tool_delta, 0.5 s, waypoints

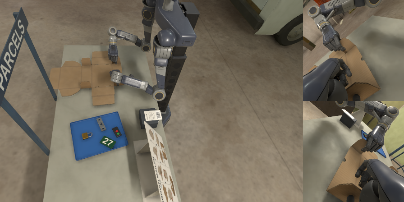R -143 1059 1135, 2 99 -14, 18 -14 -97, 28, tips 16 17 107, 16 76 107, 6 43 74, -10 40 66, -21 39 59. L -106 1059 939, -3 99 14, 18 14 -97, 28, tips 16 -17 107, 16 -76 108, 6 -44 74, -10 -40 66, -22 -39 60. Base. Camera 1117, 12 80 58, 99 -15 0

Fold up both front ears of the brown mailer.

R501538530493501500493t500504500i501491499m500500498r500500498l500500499 L499463530506500500492t501496499i501507499m500500498r500501499l501500500 B500500500
